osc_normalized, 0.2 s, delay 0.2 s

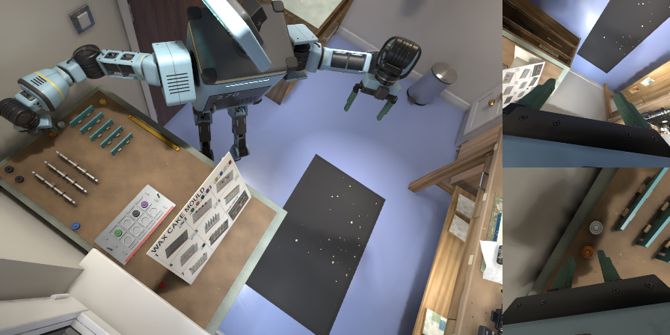R -4 -761 904, -24 4 -97, 11 99 1, 42. L 402 325 1279, 29 -17 -94, 51 86 0, 110. Base. Camera 746 -341 1974, -32 28 -90, 32 93 18

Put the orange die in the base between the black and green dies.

[0.000, 0.000, 0.000, 0.002, -0.001, -0.004, 0.23, 0.000, 0.000, 0.000, 0.000, 0.000, 0.000, -1.00, 0.000, 0.000, 0.000]
